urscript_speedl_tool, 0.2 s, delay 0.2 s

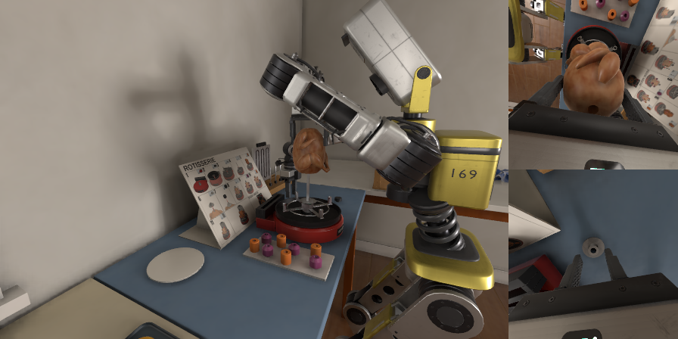R 160 386 1060, 1 100 0, 63 0 78, 42. L 184 114 825, 1 100 -1, -87 1 49, 102. Base. Camera 435, -1 24 97, 100 3 0

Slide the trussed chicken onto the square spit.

speedl(in_tool([0.002, 0.000, 0.072, 0.00, 0.00, 0.00]), a=5) # right
rq_move(158) # right
speedl(in_tool([0.000, 0.003, 0.161, 0.00, 0.00, 0.00]), a=5) # left
rq_move(43) # left
set_base([0.000, 0.000, 0.00])
